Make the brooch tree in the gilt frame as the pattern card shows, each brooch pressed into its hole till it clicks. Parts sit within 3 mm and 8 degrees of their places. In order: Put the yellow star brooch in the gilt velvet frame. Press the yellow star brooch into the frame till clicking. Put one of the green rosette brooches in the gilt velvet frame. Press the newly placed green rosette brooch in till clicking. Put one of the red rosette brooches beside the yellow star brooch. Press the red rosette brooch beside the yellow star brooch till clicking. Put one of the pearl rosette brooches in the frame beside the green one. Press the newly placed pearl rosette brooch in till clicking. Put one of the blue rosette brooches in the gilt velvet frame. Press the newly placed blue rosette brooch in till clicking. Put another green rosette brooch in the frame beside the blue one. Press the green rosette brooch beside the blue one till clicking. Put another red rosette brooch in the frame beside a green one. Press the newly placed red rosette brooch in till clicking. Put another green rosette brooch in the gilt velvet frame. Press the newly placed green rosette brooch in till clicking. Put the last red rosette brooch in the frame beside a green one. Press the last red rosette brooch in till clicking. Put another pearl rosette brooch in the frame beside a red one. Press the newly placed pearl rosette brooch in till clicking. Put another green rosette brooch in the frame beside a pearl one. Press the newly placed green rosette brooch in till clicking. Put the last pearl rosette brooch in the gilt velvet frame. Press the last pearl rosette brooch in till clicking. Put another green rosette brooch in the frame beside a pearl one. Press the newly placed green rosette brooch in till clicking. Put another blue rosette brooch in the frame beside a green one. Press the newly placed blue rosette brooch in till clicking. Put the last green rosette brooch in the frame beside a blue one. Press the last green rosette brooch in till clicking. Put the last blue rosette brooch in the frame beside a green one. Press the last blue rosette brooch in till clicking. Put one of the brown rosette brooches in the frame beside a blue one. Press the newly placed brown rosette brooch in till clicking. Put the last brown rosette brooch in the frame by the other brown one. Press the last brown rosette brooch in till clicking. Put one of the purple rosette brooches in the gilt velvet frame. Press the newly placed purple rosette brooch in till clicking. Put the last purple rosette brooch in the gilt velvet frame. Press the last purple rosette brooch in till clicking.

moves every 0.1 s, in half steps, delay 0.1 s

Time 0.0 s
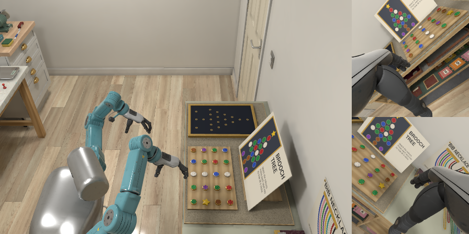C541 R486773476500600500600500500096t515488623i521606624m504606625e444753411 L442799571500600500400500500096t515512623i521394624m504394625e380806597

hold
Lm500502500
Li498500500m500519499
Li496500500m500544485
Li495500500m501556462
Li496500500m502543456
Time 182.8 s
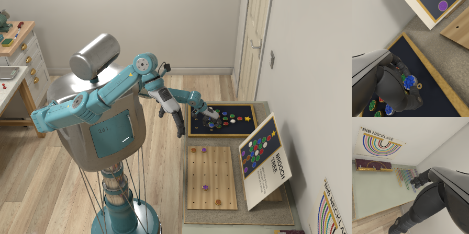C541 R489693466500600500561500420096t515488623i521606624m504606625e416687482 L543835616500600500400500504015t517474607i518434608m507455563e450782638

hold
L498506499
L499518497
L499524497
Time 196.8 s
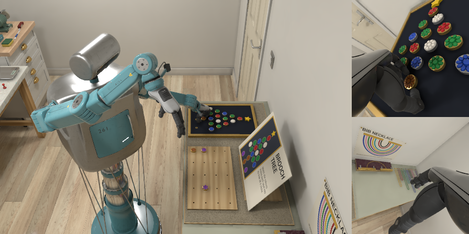C541 R489692466500600500561500420096t515488623i521606624m504606625e416687482 L533842640500600500430500429024t516480607i516426608m507456568e444782637

L498484499m499500504
L488480491
L477482483
L477490481
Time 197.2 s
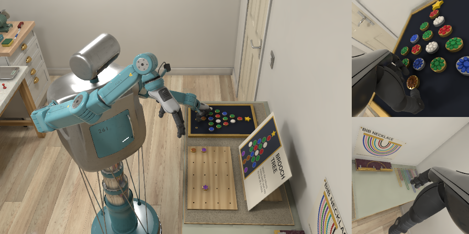C541 R489692466500600500561500420096t515488623i521606624m504606625e416687482 L532840639500600500430500429023t517480607i517427607m506456574e443781638

L483502487
L491516495e496500499
L499524497e505494508
L501524498e510492512
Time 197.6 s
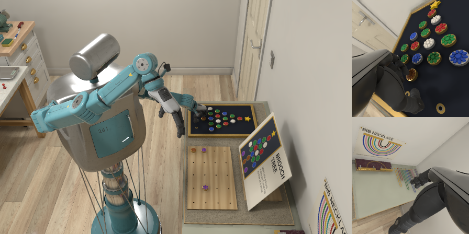C541 R489692466500600500561500420096t515488623i521606624m504606625e416687482 L528840636500600500430501429023t517480607i517427607m506456574e440781637

L498526499e509494510
L496524499i499497504
Li499497505
Li499496506
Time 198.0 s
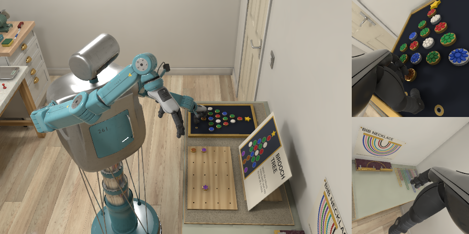C541 R489692465500600500561500420096t515488623i521606624m504606625e416687483 L529841636502600501430502429022t517480607i517429603m506456574e441779639

Li499495507
L497518497
L496502499i498494508
L497484497495502507500
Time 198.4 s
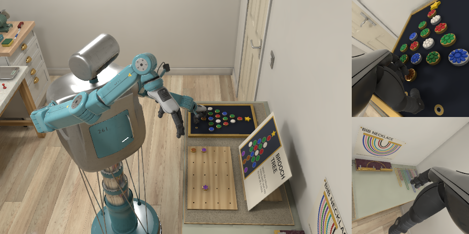C541 R489692465500600500561500420096t515488623i521606624m504606625e416687483 L528840636502600501430503429023t517480607i517428606m506456574e441779639

L495478490498514506500
L494476476499530502500
L490480458500538500500i501502497
L487484444500538500500i501504496e494472521
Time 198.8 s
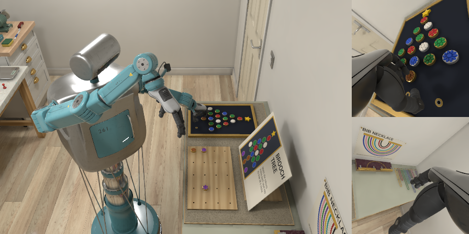C541 R489692466500600500561500420096t515488623i521606624m504606625e416687483 L527836632500600500420500440025t517480607i515423612m506456574e440776642

L485490437499538502500i501503496
L485496432497540501500
L485498430498540499500
L485500432500538500500
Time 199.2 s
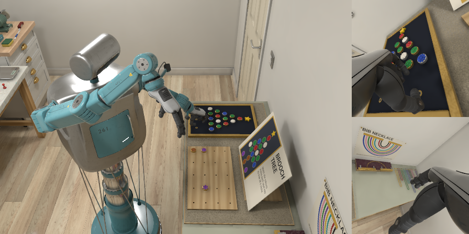C541 R489692466500600500561500420096t515488623i521606624m504606625e416687483 L524834618500600500406500465024t517480607i516427608m506456574e439771646

L485500432500538500500
L485500432498540499500
L485500432497540501500
L485500432499538502500e532492512
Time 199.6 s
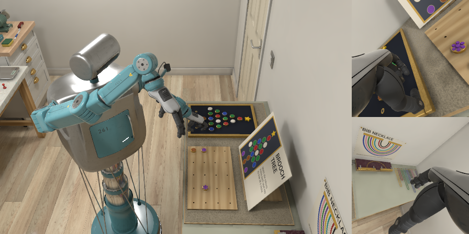C541 R489692466500600500561500420096t515488623i521606624m504606625e416687483 L521834603500600500400500494024t517480607i516427608m506456574e440769648

L485500432500538500500e536492511
L485500432500538500500
L485502432500540500500
L484508434497540501500
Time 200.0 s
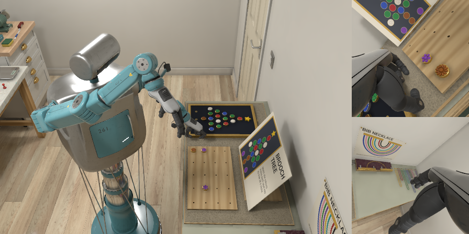C541 R489692466500600500561500420096t515488623i521606624m504606625e416687483 L517834589500600501403500523024t517480607i516427608m506456574e448768650

L486514439497538501500
L489518449500538500500
L492520465500538500500
L496518482499534502500
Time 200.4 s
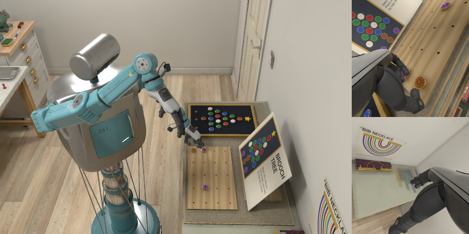C541 R489692466500600500561500420096t515488623i521606624m504606625e416687483 L515837576500600500413500550024t517480607i516427608m506456574e458768650

L498510495499520502500
hold
L500500500
hold
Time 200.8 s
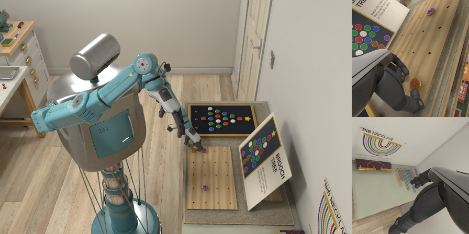C541 R489692466500600500561500420096t515488623i521606624m504606625e416687483 L514839575500600500420500560024t517480607i516427608m506456574e464765651

L501504498t500499500i500503500
L501520498t500497500i500505500
L500534500
L500528500t501496500i501505500
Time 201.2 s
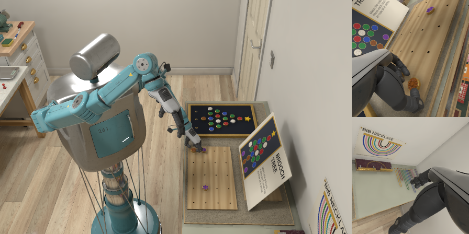C541 R489692466500600500561500420096t515488623i521606624m504606625e416687483 L514842575500600500420500560020t517478607i517430608m506456574e464766650

L502516501t501497500i501505500
Lt501497500i501505500
L497506501500500500500t499500500i501505500
Li500501500
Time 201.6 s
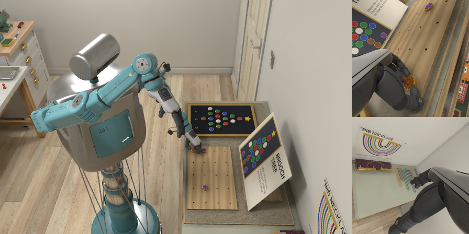C541 R489692466500600500561500420096t515488623i521606624m504606625e416687483 L515844575500600500420500560016t517476607i518434608m506456574e464768649

Lt500498499i500502499m501500499
Lt500495498i500504498m501500497
hold
L499502502t501495499i501506499m500500497
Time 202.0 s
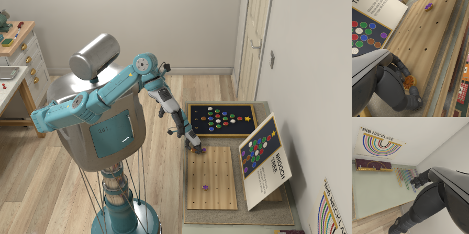C541 R489692466500600500561500420096t515488623i521606624m504606625e416687482 L515844575500600499420500560015t517475606i517434607m507456572e463769649

L499496502m500500497
L499488502m500500497
L500478500
L500470500t500497498m500500497
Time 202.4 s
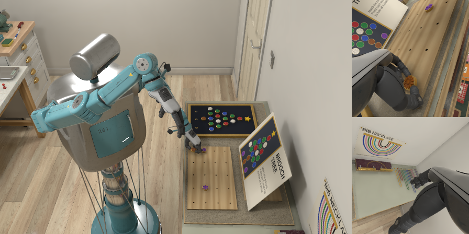C541 R489693466500600500561500420096t515488623i521606624m504606625e416687482 L514843575500600500420500560014t518474607i518434608m507456569e463768650

L500466500t499498499i500504498m500500497
L501468503500498500500t499499499i500503498m500500497e508480512
L501478513500486500500m500500499
L503486527500472500500
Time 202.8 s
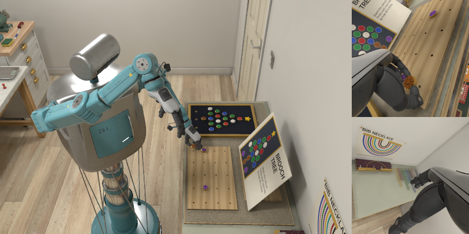C541 R489693466500600500561500420096t515488623i521606624m504606625e416687483 L515836576500600500419500559014t518474607i517434608m507456565e465764652

L504490540500464500500m500500501
L506494553500462500500
L507498560500462500500
L508500563500462500500
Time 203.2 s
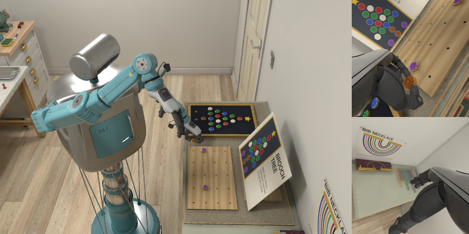C541 R489692466500600500561500420096t515488623i521606624m504606625e416687483 L516834585500600499407500535014t517474607i517434608m507456566e454766652

L507500562502460501500
L506500564502460501500m500500501
L508500563501462498500
L508500563501462498500
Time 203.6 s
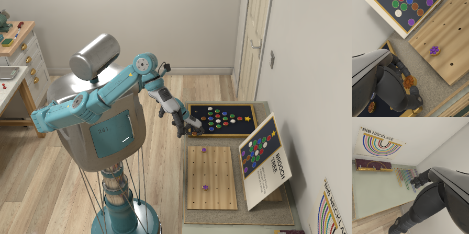C541 R489692466500600500561500420096t515488623i521606624m504606625e416687483 L517834599500600499400500507014t517474607i517434608m507456567e443767650

L508500563500460500500
L507502562502460501500
L507502562502462501500
L508500563500462500500
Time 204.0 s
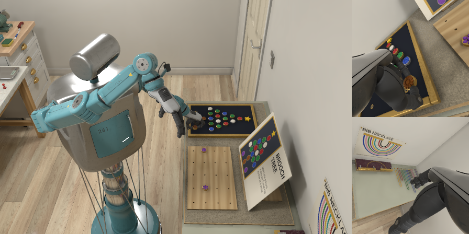C541 R489692466500600500561500420096t515488623i521606624m504606625e416687483 L519834612500600499403500478014t517474607i517434608m507456567e435769647

L508500563500462500500
L506500564502460501500
L507500562502460501500
L507502560500462500500
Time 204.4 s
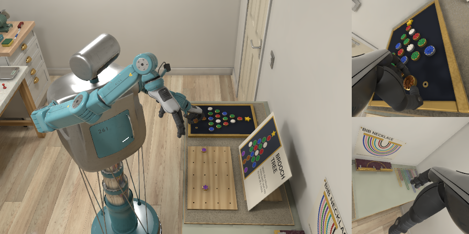C541 R489692466500600500561500420096t515488623i521606624m504606625e416687483 L520834626500600499413499450014t517474607i517434608m507456567e433772644

L507504556501462498500
L505504549503464499500
L504504536502466501500
L502504522502468501500
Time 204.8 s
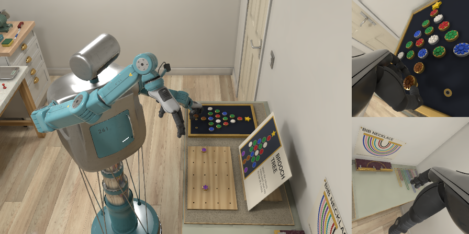C541 R489692466500600500561500420096t515488623i521606624m504606625e416687483 L522835638500600499430500428014t517474607i517434608m507456567e433776640

L502504511500480500500
hold
hold
L500498500502500501500
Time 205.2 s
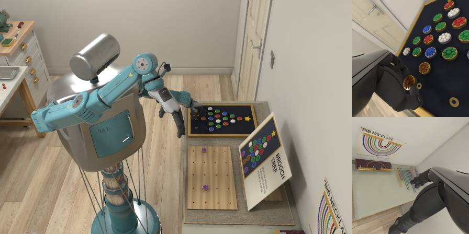C541 R489692466500600500561500420096t515488623i521606624m504606625e416687483 L522836640500600499440499420014t517474607i517434608m507456567e435779637

hold
L501500498
L501502498
L503512499
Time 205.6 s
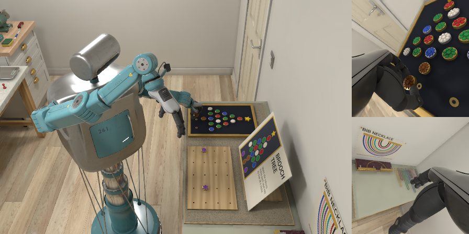C541 R489692466500600500561500420096t515488623i521606624m504606625e416687483 L522836640500600500440500420014t517474607i517434608m507456567e435779637

L503524499e505502498
L503526499
L501522498
L500516500
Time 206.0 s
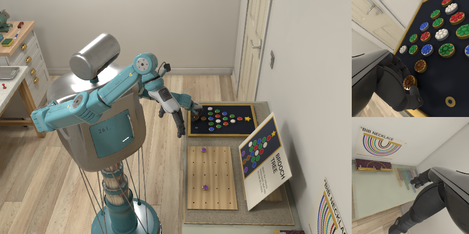C541 R489693466500600500561500420096t515488623i521606624m504606625e416687482 L522840640500600500440500420014t517474607i517434608m507456567e436780637

L500512500
L500508500
hold
hold
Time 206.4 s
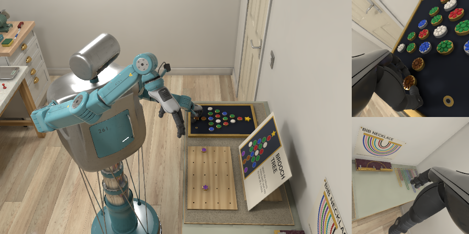C541 R489693466500600500561500420096t515488623i521606624m504606625e416687482 L522842640500600500440500420014t517474606i517434607m507456567e436781636

hold
Lt499500500i500502500
Lt501500500i500501500
Lt500501500i500499500
Lt500502500i500498500
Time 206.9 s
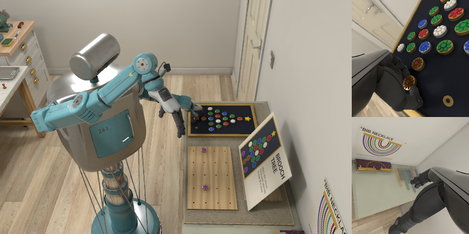C541 R489692466500600500561500420096t515488623i521606624m504606625e416687482 L522842640500600500440500420015t517475607i517434608m507456567e436781636

Lt500503500i500497499
Lt499503500i499497500
Lt499503500i499495500m500500503
Lm500500505
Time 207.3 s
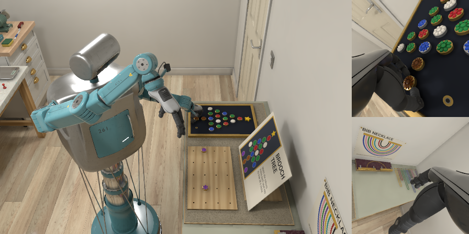C541 R489692466500600500561500420096t515488623i521606624m504606625e416687482 L522842640500600500440500420020t517478607i517430608m507456567e436781636

Lm500500505
Lm500500504
L500496500
L500488500m500500502
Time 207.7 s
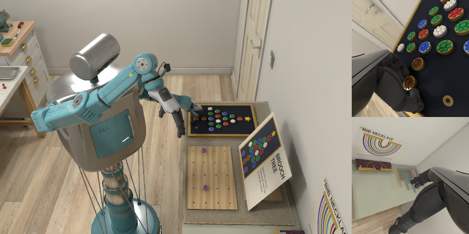C541 R489692466500600500561500420096t515488623i521606624m504606625e416687482 L522842640500600500440500420023t516479607i516427608m507456573e436781636

L492482493
L480480484
L475486480
L480494484
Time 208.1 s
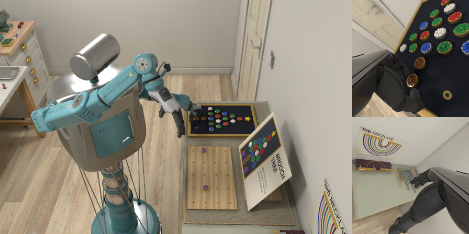C541 R489693466500600500561500420096t515488623i521606624m504606625e416687482 L520839638500600500440500420023t516479607i516427608m507456574e434780636

L488508491
L497520497
L501526498
L499526497
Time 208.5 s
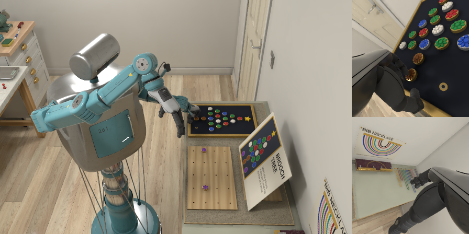C541 R489692466500600500561500420096t515488623i521606624m504606625e416687482 L518840636501600500440501420022t516479607i517428606m507456574e432781634

L496526499
Li499497504
Li499497506
Li499496506
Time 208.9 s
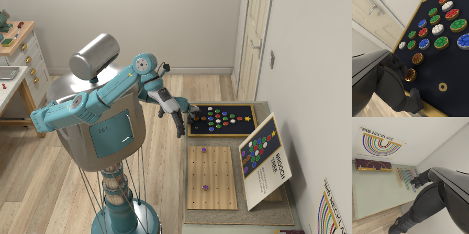C541 R489692465500600500561500420096t515488623i521606624m504606625e416687482 L518841636502600501440502420022t516479607i517429604m507456574e432781633

Li498496507
L497510497i498495507
L497492497e502492511
L498482493497508503500i498494506e501484520
L501478485499522502500
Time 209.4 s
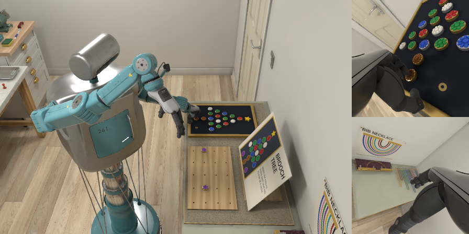C541 R489693465500600500561500420096t515488623i521606624m504606625e416687482 L518839636501600501439501420023t516479607i516427609m507456574e432781634

L504478472499532502500i500500499
L508480456497538501500i501503497
L510486446498538499500i501504496
L512492440500538500500
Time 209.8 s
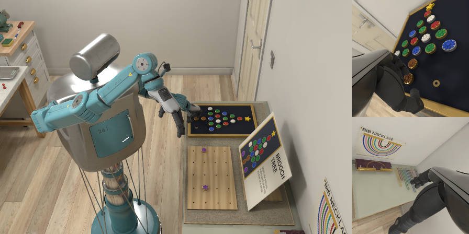C541 R489692466500600500561500420096t515488623i521606624m504606625e416687483 L519835630500600500424500435024t516479607i516424610m507456574e431776639

L512496438500540500500
L510500438500540500500e525488520
L510500438500538500500
L512500438498538499500
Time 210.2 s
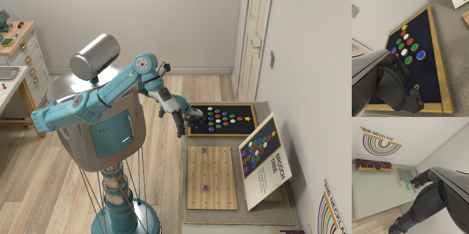C541 R489692466500600500561500420096t515488623i521606624m504606625e416687483 L521834617500600500408500460023t516479607i516427608m507456574e435774642

L512500438497540501500
L510500438499540502500
L510500438500538500500
L510500438498538499500
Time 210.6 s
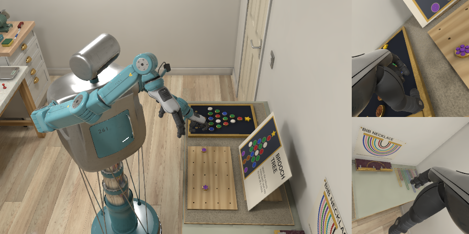C541 R489692466500600500561500420096t515488623i521606624m504606625e416687483 L524834603500600500401500488023t516479607i516427608m507456574e443773646

L510500438498540499500e555488514
L512500438500540500500
L512502438500538500500
L510506438498538499500
